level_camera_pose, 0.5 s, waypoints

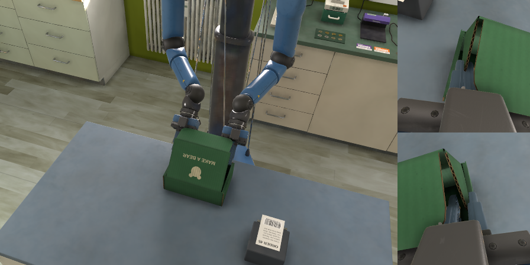R -39 1018 927, -26 56 -79, -93 6 36, 17. L 147 1015 868, -23 55 -80, -97 -6 24, 2. Base. Camera 1133, 3 71 71, 100 -4 0
R490755482474556421407506536017 L537754467477555420403494524002 B500500500

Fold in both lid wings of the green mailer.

R491748489474556422407506536000 L537754467477557421403494524000
